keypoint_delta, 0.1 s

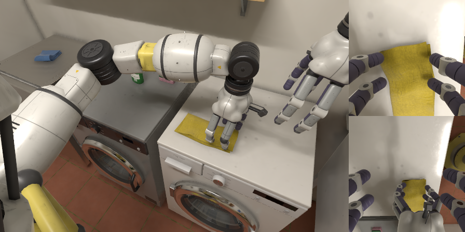R 366 454 469, -16 98 8, -47 0 -88, 149, tips 29 -87 234, 29 87 235, -29 88 235, -29 -88 234. L 187 657 522, -1 100 3, -60 2 -80, 92, tips 30 58 235, 29 -60 235, -29 -58 235, -29 59 235. Camera 704, -3 73 69, 100 4 0

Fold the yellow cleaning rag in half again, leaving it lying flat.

R500500500502500504498500496t500499500i500500500m500500500r500500500 L500475501494500490508500510t500507499i500495499m500493499r500505499
